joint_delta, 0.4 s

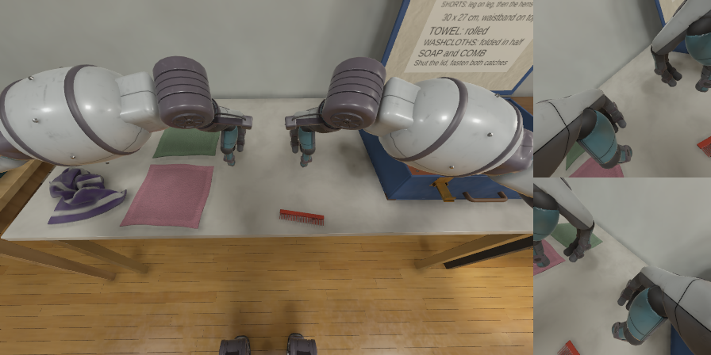R joints 86 49 -64 134 51 -93 66, 568 -97 214, -9 -1 -100, 98 17 -9, 36, tips 21 30 153, 30 86 155, 6 87 154. L joints 95 50 -74 134 52 -88 70, 569 91 216, -8 1 -100, -98 17 8, 37, tips 21 -29 153, 30 -87 154, 6 -87 154. Torso joints 473. Base. Head 0 54. Camera 193 0 624, 58 0 -81, 0 -100 0

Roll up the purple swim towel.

R500500500500500500500501t500500500i500500500m500500500 L500500500500500500500501t500500500i500501500m500501500 B492572499 E500501
